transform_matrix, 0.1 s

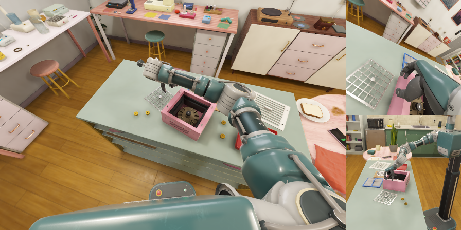R 625 -24 150, 1 2 -100, 73 -69 0, 37, tips 15 21 125, 24 73 125, 7 73 125, -10 40 66, -21 40 59. Base. Head -5 58. Camera 123 -8 666, 53 -4 -85, -9 -100 0
matrix: 0.688 0.726 0.013 0.625 0.726 -0.688 0.018 -0.024 0.022 -0.003 -1.000 0.150; gripper: 0.037; thumb: 0.015 0.021 0.125; index: 0.024 0.073 0.125; middle: 0.007 0.073 0.125; ring: -0.010 0.040 0.066; little: -0.021 0.040 0.059
base: 0.000 0.000 0.000
head: -0.086 1.012

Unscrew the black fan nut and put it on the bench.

matrix: 0.701 0.713 0.006 0.600 0.713 -0.701 0.015 -0.046 0.014 -0.006 -1.000 0.157; ring: -0.010 0.041 0.066; little: -0.022 0.040 0.058
base: 0.000 0.000 0.001
head: -0.084 1.009
